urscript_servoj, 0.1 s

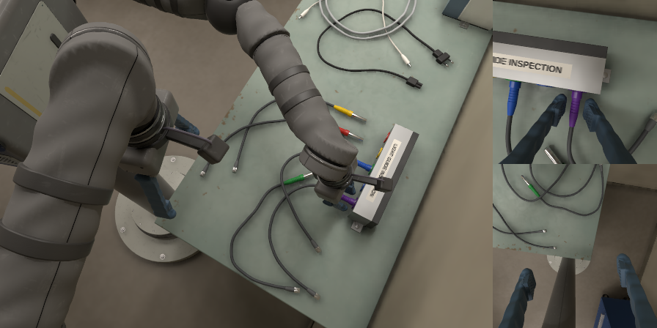R joints 111 40 -78 116 -112 132 -146, 392 -139 327, 0 0 -100, 0 -100 0, 124. L joints 85 -2 -98 51 -128 84 -167, 699 -46 38, 30 1 -96, -31 -95 -10, 27. Camera 570 -287 829, -13 33 -93, 98 21 -7
servoj([1.9369, 0.6916, -1.3632, 2.0311, -1.9474, 2.2984, -2.5500]) # right
rq_move(0) # right
servoj([1.4807, -0.0399, -1.7071, 0.8815, -2.2400, 1.4747, -2.9085]) # left
rq_move(200) # left

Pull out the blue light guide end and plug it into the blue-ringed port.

servoj([1.4846, -0.0361, -1.7075, 0.8914, -2.2404, 1.4786, -2.9045]) # left
